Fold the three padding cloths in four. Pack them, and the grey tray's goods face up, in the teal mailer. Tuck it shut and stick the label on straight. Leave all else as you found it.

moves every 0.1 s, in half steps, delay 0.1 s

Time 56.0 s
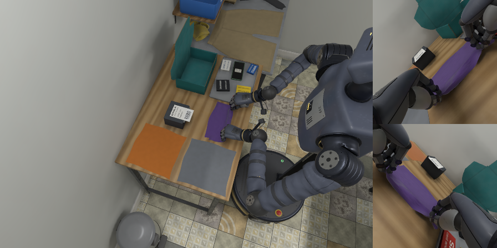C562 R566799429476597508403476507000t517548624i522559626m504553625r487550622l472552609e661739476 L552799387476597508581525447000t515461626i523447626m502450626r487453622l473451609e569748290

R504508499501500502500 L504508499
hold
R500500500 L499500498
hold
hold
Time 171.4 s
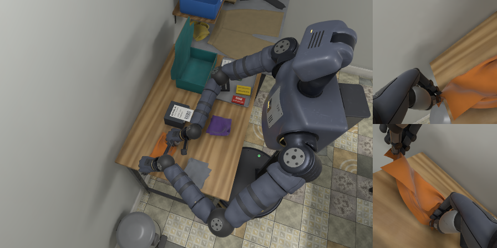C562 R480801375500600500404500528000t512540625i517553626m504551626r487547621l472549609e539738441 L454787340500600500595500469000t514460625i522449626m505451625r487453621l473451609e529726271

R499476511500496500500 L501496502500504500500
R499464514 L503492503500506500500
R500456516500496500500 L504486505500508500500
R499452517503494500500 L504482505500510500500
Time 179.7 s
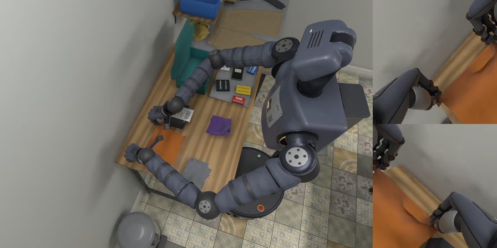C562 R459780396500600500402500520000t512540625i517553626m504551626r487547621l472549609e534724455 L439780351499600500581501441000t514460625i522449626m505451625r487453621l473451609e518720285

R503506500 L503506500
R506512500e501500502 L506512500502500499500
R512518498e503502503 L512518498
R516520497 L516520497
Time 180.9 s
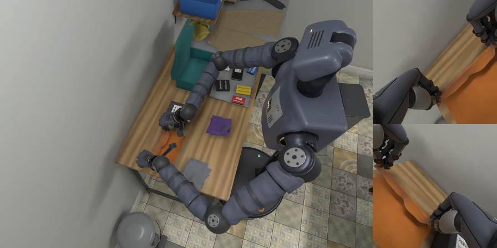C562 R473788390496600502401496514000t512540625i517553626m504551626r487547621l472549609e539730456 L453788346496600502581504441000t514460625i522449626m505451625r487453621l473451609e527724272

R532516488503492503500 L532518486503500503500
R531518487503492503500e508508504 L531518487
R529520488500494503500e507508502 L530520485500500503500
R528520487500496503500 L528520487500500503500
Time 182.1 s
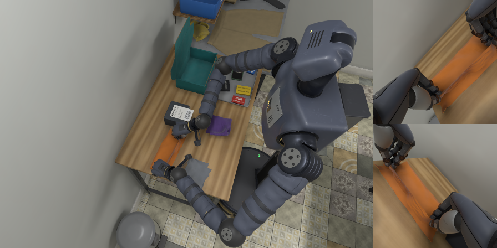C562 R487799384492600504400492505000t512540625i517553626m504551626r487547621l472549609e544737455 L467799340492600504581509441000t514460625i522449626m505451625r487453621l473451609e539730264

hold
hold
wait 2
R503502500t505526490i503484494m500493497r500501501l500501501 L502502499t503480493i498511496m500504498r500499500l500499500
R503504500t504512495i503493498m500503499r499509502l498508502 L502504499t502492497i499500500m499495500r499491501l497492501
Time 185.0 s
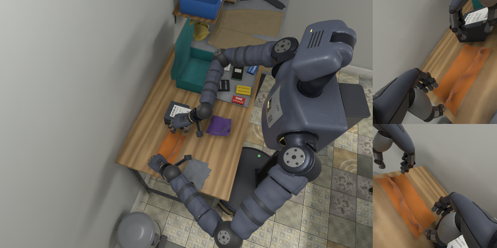C562 R489778386495600502400495500042t515518624i521575626m504575625r488576622l473578609e541728463 L467785341496600503561505421042t515481624i521425625m504425625r488424621l473422609e531717261

R514474517499496496500 L499490514497528497500
R516478518499494498500e505478527 L499492514499528498500
R517482520499494498500e508480528 L499492517499528498500
R519486523499496496500 L497494518497528497500
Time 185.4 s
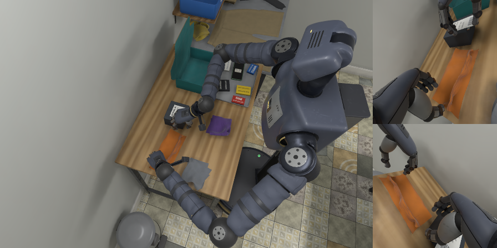C562 R493773389497600501400497496042t515518624i521575626m504575625r488576622l473578609e543724469 L467783344498600502544503410042t515481624i521425625m504425625r488424621l473422609e528716264

R518490521499496496500 L497496518497524497500
R517492520 L497496515499520498500
R513496515499498498500 L499498511499516498500
R509498511499498498500 L498500507499512498500
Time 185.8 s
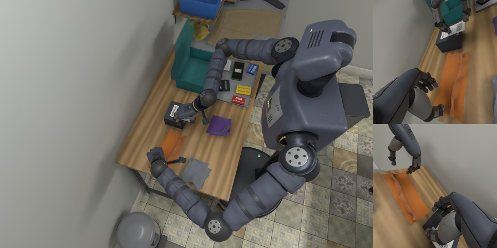C562 R496771394499600500400499494042t515518624i521575626m504575625r488576622l473578609e546723473 L466782348500600501528501404042t515481624i521425625m504425625r488424621l473422609e524716269

hold
R501500502 L500500500
hold
hold
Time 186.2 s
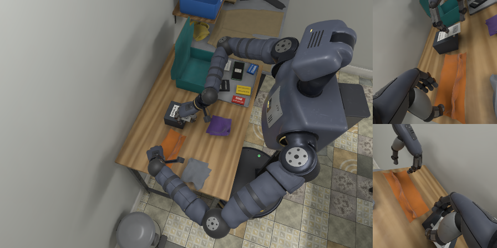C562 R497771395499600500400499493042t515518624i521575626m504575625r488576622l473578609e547722474 L466782348500600500524500403042t515481624i521425625m504425625r488424621l473422609e524716270

R507500502502498499500 L502500506500504500500
R514500504502494499500 L503500513500510500500
R522500507500490500500 L507502520500516500500
R530500511500488500500 L510504528500520500500
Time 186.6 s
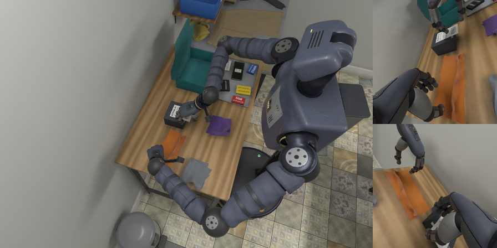C562 R501771396500600500401500488042t515518624i521575626m504575625r488576622l473578609e548722476 L467782351500600500516500401042t515481624i521425625m504425625r488424621l473422609e523717272

R537500513500486500500 L512506532500524500500
R542500512500484500500 L513508534500528500500
R543500513500484500500 L510512531500528500500
R542500512500484500500 L510516528500528500500
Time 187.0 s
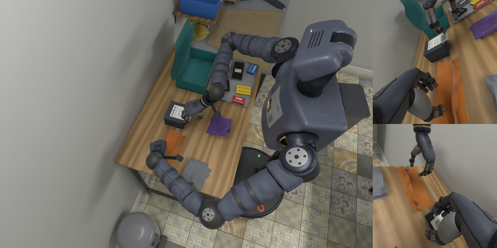C562 R508771398500600500402500478042t515518624i521575626m504575625r488576622l473578609e554720482 L470784357500600500498500400042t515481624i521425625m504425625r488424621l473422609e520719279

R542500512499484498500e525484526 L509518526500528500500
R543500511500484497500e523482527 L509518523501530502500
R543500511500482500500e528484526 L507520520501528502500
R543502511500478500500 L507522518498524501500
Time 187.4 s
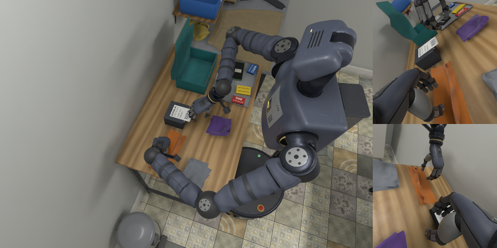C562 R518771400500600500406500466042t515518624i521575626m504575625r488576622l473578609e559717488 L472788362500600501477500403042t515481624i521425625m504425625r488424621l473422609e518721287

R543504511500476500500 L507530515498520501500
R540506510500474500500 L506536513500518500500
R537510510500474500500 L503540510500514500500
R531510508500478500500 L504538507500512500500
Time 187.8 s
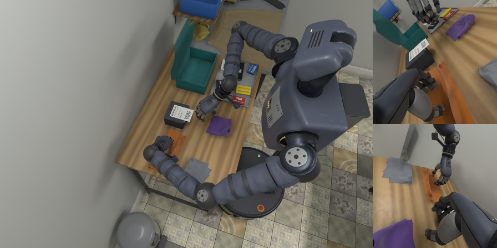C562 R526772402499600500414500449042t515518624i521575626m504575625r488576622l473578609e567714493 L473796365500600500464500407042t515481624i521425625m504425625r488424621l473422609e517724295

R525508505500484500500 L503530503500508500500
R518504503499488498500 L501520502500506500500
L500510500
R503500500502498499500
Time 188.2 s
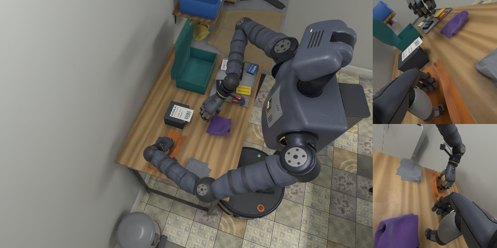C562 R530773403500600500419500441042t515518624i521575626m504575625r488576622l473578609e570712495 L473801366500600500459500409042t515481624i521425625m504425625r488424621l473422609e518726300

R500500500
R500500500500500500500 L500500500
hold
R500500500
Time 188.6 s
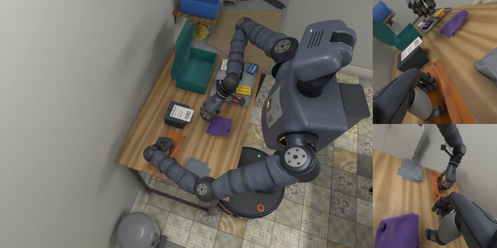C562 R530773403500600500419500441042t515518624i521575626m504575625r488576622l473578609e570712495 L473801366500600500459500409042t515481624i521425625m504425625r488424621l473422609e518726300

hold
L500502500
L500504500
L501504502
hold
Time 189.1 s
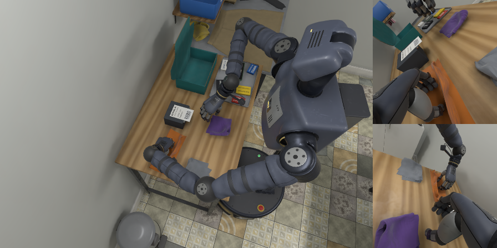C562 R530773403500600500419500441042t515518624i521575626m504575625r488576622l473578609e570712495 L473801366500600500459500409042t515481624i521425625m504425625r488424621l473422609e518727300

L500504500
hold
L502504499
hold
hold
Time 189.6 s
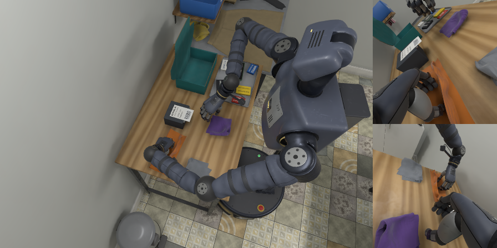C562 R530773403500600500419500441042t515518624i521575626m504575625r488576622l473578609e570712495 L473802366500600500459500409042t515482624i521425625m504425625r488424621l473422609e518727300

Lt500496500i500504500m500504500r500505500l500506500
L499506498
Li500504500m500504500r500505500l500506500
L500508497t500496500i500504500m500504500r500505500l500505500
Li500504500m500504500r500505500l500505500
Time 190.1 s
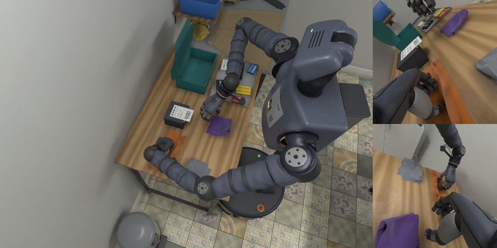C562 R530773403500600500419500441042t515518624i521575626m504575625r488576622l473578609e570712495 L473802366500600500459500409035t515478624i521428625m504430625r488431621l473430609e518727301

Li500504500m500504500r500505500l500505500
Lt500496500i500504500m500504500r500505500l500505500
Li500504500m500504500r500505500l500505500
Lt500496500i500505500m500504500r500505500l500504500
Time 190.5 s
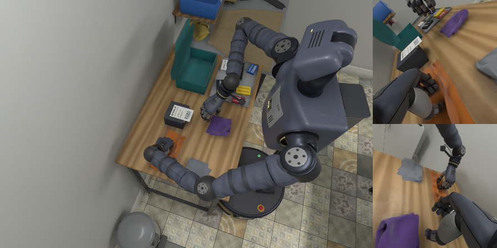C562 R530773403500600500419500441042t515518624i521575626m504575625r488576622l473578609e570712495 L473802366500600500459500409027t515476624i521432625m504435625r488437621l472436609e518727301

Lt500496500i500505500m500504500r500505500l500504500
Lt500495500i500505500m500505500r500505500l500504500
L500508497t500495500i500505500m500505500r500505500l500504500
Lt500495500i500505500m500505500r500505500l500504500
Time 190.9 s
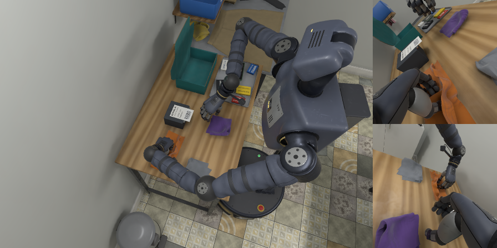C562 R530773403500600500419500441042t515518624i521575626m504575625r488576622l473578609e570712495 L473802366500600500459500409018t515472624i521437625m504440625r488443622l472441609e518727301

Lt500495500i500505500m500505500r500505500l500505500
Lt500495500i500505500m500505500r500505500l500505500
Lt500494500i500505500m500505500r500505500l500505500
Lt500494500i500506500m500505500r500505500l500505500
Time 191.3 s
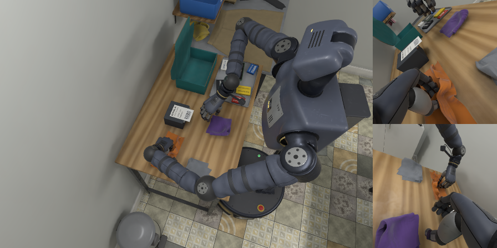C562 R530773403500600500419500441042t515518624i521575626m504575625r488576622l473578609e570712495 L473801366500600500459500409008t515467625i521443626m504446626r488450622l472448609e518727301

L500508497t500493500i500506500m500505500
Lt500499499i500507499m500506499
Li500507498m500506499
Lt501490498i499504499m500502499
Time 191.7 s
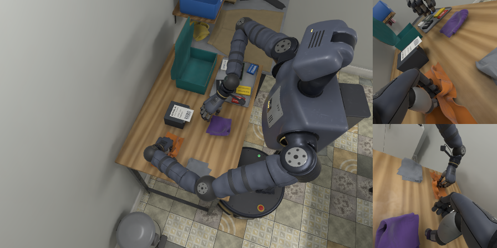C562 R530773403500600500419500441042t515518624i521575626m504575625r488576622l473578609e570712495 L473801367500600500459500409003t515468625i522449626m504450626r488453622l472451609e518727301

Lt502481495i499506497m500503498
Lt503472491i498510496m500505497
Lt502473489i499512494m501507496
Lm501507496
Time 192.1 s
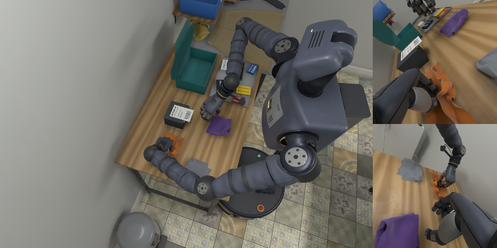C562 R530773403500600500419500441042t515518624i521575626m504575625r488576622l473578609e570712495 L473801366500600500459500409000t515463625i521448626m504449626r488453622l472451609e518727301

hold
hold
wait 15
L502496499
L503490497
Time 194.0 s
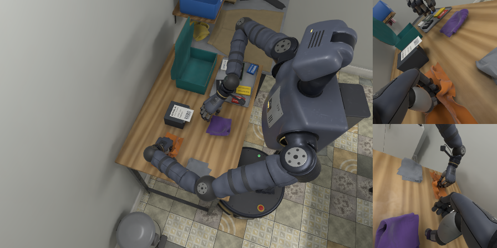C562 R530773403500600500419500441042t515518624i521575626m504575625r488576622l473578609e570712495 L473801366500600500459500409000t516463625i522448625m504448626r488453622l472451609e518727300

L502478496
L500464497
L502452499
L503446500499500498500
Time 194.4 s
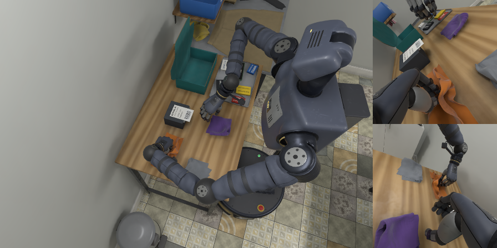C562 R530773403500600500419500441042t515518624i521575626m504575625r488576622l473578609e570712495 L473796366500600500459500409000t516463625i522448625m504448626r488453622l472451609e517724296

L503444503
L502442506
L503444510
L506448513e489474491
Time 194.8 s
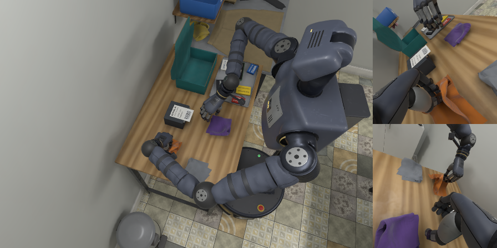C562 R530773403500600500419500441042t515518624i521575626m504575625r488576622l473578609e570712495 L474784367500600499459500409000t516463625i522448625m504448626r488453622l472451609e516720293

L509454516
L512460521500498500500
L520466527500496500500
L527470532500494500500
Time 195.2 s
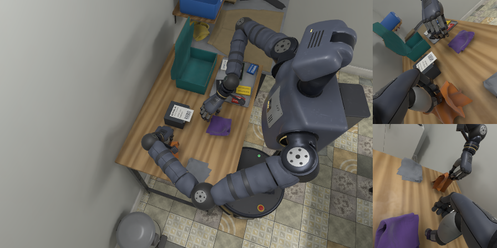C562 R530773403500600500419500441042t515518624i521575626m504575625r488576622l473578609e570712495 L476774371500600499460499408000t516463625i522448625m504448626r488453622l472451609e514716291

L531476534
L530482532502496499500
L523488527
L517494520500498500500
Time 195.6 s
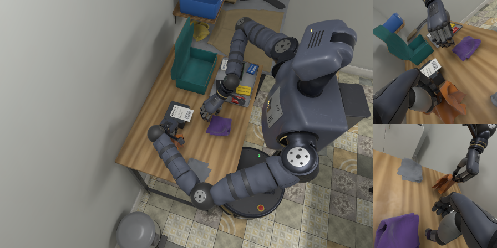C562 R530773403500600500419500441042t515518624i521575626m504575625r488576622l473578609e570712495 L483769378501600500464500407000t516463625i522448625m504448626r488453622l472451609e514716292

L509498511
L504498505
hold
hold
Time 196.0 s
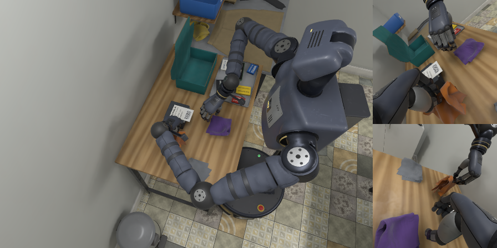C562 R530773403500600500419500441042t515518624i521575626m504575625r488576622l473578609e570712495 L484769380500600499464500407000t516463625i522448625m504448626r488453622l472451609e514716292

hold
hold
hold
hold
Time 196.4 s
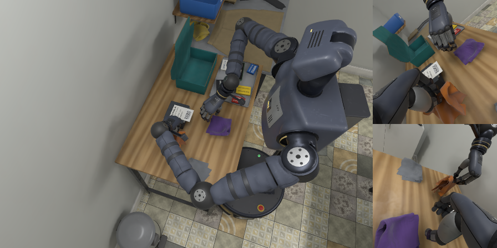C562 R530773403500600500419500441042t515518624i521575626m504575625r488576622l473578609e570712495 L484769380500600499464500407000t516463625i522448625m504448626r488453622l472451609e514716292

hold
hold
L499506496
L497514490
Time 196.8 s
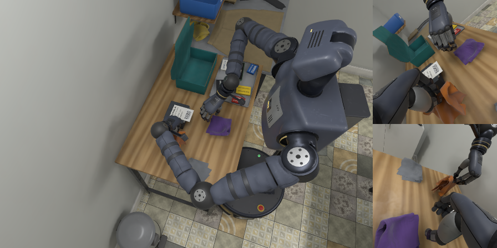C562 R530773403500600500419500441042t515518624i521575626m504575625r488576622l473578609e570712495 L484769380500600500464500407000t516463625i522448625m504448626r488453622l472451609e514716292

L494522484503500500500
L493528480
L491532474
L488532468503498500500
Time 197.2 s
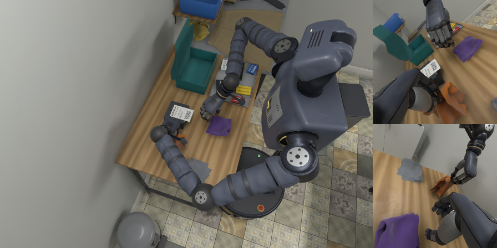C562 R530773403500600500419500441042t515518624i521575626m504575625r488576622l473578609e570712495 L482775375500600501464501407000t516463625i522448625m504448626r488453622l472451609e516719290

L487532463504498499500e510508481
L486532462
L485528460502500499500
L486526462504500499500
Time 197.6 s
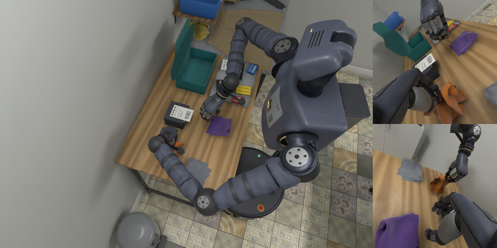C562 R530773403500600500419500441042t515518624i521575626m504575625r488576622l473578609e570712495 L480781368501600503465503406000t516463625i522448625m504448626r488453622l472451609e518721287

L485528460504500499500
L485528458
L486528459504500499500
L486528462506500498500
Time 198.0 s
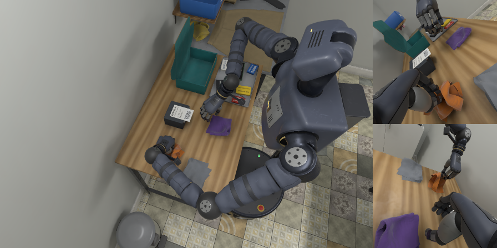C562 R530773403500600500419500441042t515518624i521575626m504575625r488576622l473578609e570712495 L476787359502600506465507407000t516463625i522448625m504448626r488453622l472451609e520723284

L486530462506500498500
L487530463
L486530462504500499500
L486528462506500498500
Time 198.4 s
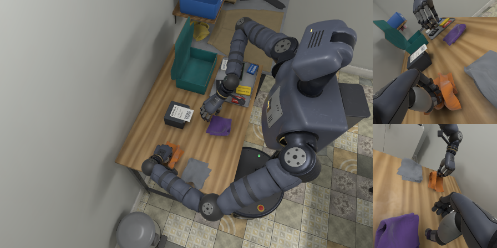C562 R530773403500600500419500441042t515518624i521575626m504575625r488576622l473578609e570712495 L473794351503599510465511407000t516463625i522448625m504448626r488453622l472451609e522726284

L489526465506500498500
L488520471
L491514477
L493508482
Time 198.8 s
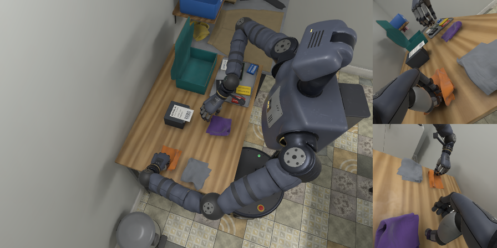C562 R530773403500600500419500441042t515518624i521575626m504575625r488576622l473578609e570712495 L471798344505599513465514407000t516463625i522448625m504448626r488453622l472451609e522727286

L497502490
hold
hold
L500500500
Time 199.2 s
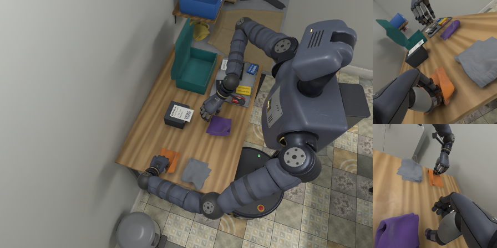C562 R530773403500600500419500441042t515518624i521575626m504575625r488576622l473578609e570712495 L470799343504599513465513407000t516463625i522448626m504448626r488453622l472451609e522727286

Li498513495
Lt501485494i498505498m500501498r499494501l499494501
Lt499503499i499489501m500489500r499485501l498485502
Lt499515500i499480501m500485500r499474502l500479501
Lt499520501i500481500m500481500r500484499l502480499
Lt500515501i500488499m500488500r501493498l502488498
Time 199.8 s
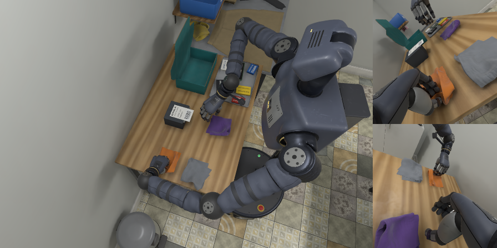C562 R530773403500600500419500441042t515518624i521575626m504575625r488576622l473578609e570712495 L470799343504599513465513407032t515477625i521429626m504430626r487430622l472428610e522727286

Lt500506500i500496499r501496498
hold
Ll500499500
hold
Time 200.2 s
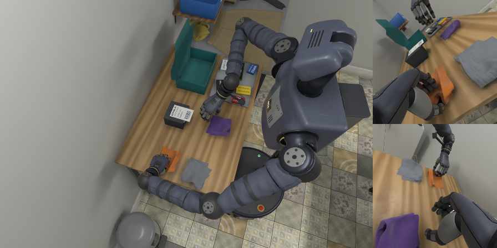C562 R530773403500600500419500441042t515518624i521575626m504575625r488576622l473578609e570712495 L470799343504599513465513407038t515480625i521427625m504427626r487427621l472424609e522727286

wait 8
L500490500
L500478500497502500500e494484487
L500464500496502501500
L501456502494500502500
